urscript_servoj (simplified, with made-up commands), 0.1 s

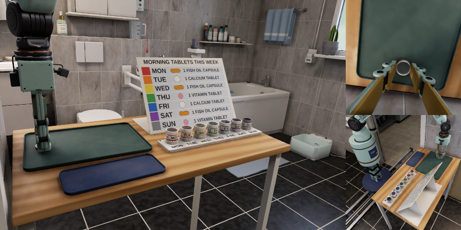R joints -21 55 88 0 37 -68, 845 317 30, 0 0 -100, -100 0 0, 41. Torso joints 151. Camera 52 356 356, 81 -50 -30, -51 -86 6
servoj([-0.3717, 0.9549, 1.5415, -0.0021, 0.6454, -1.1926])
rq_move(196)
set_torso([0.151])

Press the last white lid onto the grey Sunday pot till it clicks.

servoj([-0.3712, 0.9471, 1.5435, -0.0021, 0.6510, -1.1932])
rq_move(210)
